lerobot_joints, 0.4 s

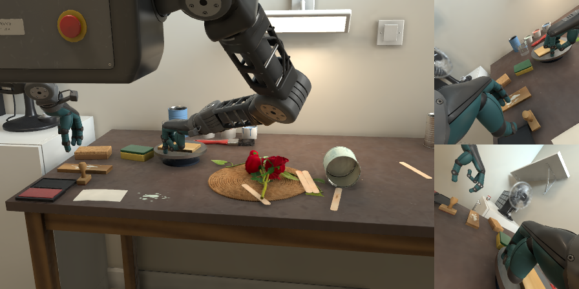R joints 38 27 -64 71 110 -24 -71, 574 -5 54, 20 40 -89, 39 80 45, 0, tips 21 44 80, 17 47 124, 6 43 75, -10 40 66. L joints 34 65 -72 129 14 -68 80, 416 223 116, 1 -1 -100, -100 -7 -1, 44, tips 15 -17 124, 24 -76 125, 6 -77 125, -10 -40 66. Torso joints 406. Base. Camera -791 -404 502, 94 17 -29, 17 -99 -2
{"right_j1.pos": 38.1, "right_j2.pos": 26.6, "right_j3.pos": -64.4, "right_j4.pos": 70.8, "right_j5.pos": 109.6, "right_j6.pos": -24.3, "right_j7.pos": -71.0, "right_grip.pos": 0, "right_thumb_x.pos": 21.3, "right_thumb_y.pos": 43.8, "right_thumb_z.pos": 80.3, "right_index_x.pos": 17.3, "right_index_y.pos": 46.9, "right_index_z.pos": 124.2, "right_middle_x.pos": 5.9, "right_middle_y.pos": 43.2, "right_middle_z.pos": 74.8, "right_ring_x.pos": -9.7, "right_ring_y.pos": 40.1, "right_ring_z.pos": 65.8, "left_j1.pos": 34.0, "left_j2.pos": 64.7, "left_j3.pos": -71.8, "left_j4.pos": 129.0, "left_j5.pos": 13.9, "left_j6.pos": -67.8, "left_j7.pos": 79.6, "left_grip.pos": 46, "left_thumb_x.pos": 15.3, "left_thumb_y.pos": -17.3, "left_thumb_z.pos": 123.9, "left_index_x.pos": 23.6, "left_index_y.pos": -76.1, "left_index_z.pos": 125.3, "left_middle_x.pos": 6.5, "left_middle_y.pos": -76.5, "left_middle_z.pos": 125.4, "left_ring_x.pos": -10.2, "left_ring_y.pos": -40.1, "left_ring_z.pos": 65.7, "t1.pos": 405.7, "forward.pos": 0.0, "left.pos": 0.0, "turn_left.pos": 0.0}

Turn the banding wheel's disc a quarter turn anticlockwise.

{"right_j1.pos": 37.0, "right_j2.pos": 28.1, "right_j3.pos": -63.5, "right_j4.pos": 72.1, "right_j5.pos": 109.9, "right_j6.pos": -24.7, "right_j7.pos": -71.8, "right_grip.pos": 0, "right_thumb_x.pos": 21.3, "right_thumb_y.pos": 43.9, "right_thumb_z.pos": 80.0, "right_index_x.pos": 16.9, "right_index_y.pos": 48.2, "right_index_z.pos": 124.3, "right_middle_x.pos": 5.9, "right_middle_y.pos": 43.2, "right_middle_z.pos": 74.7, "right_ring_x.pos": -9.7, "right_ring_y.pos": 40.1, "right_ring_z.pos": 65.7, "left_j1.pos": 34.0, "left_j2.pos": 64.7, "left_j3.pos": -71.8, "left_j4.pos": 129.0, "left_j5.pos": 13.9, "left_j6.pos": -67.8, "left_j7.pos": 79.7, "left_grip.pos": 46, "left_thumb_x.pos": 15.4, "left_thumb_y.pos": -17.0, "left_thumb_z.pos": 123.9, "left_index_x.pos": 23.5, "left_index_y.pos": -76.5, "left_index_z.pos": 125.2, "left_middle_x.pos": 6.4, "left_middle_y.pos": -76.6, "left_middle_z.pos": 124.5, "left_ring_x.pos": -10.2, "left_ring_y.pos": -40.1, "left_ring_z.pos": 65.3, "t1.pos": 405.6, "forward.pos": 0.0, "left.pos": 0.2, "turn_left.pos": 0.0}
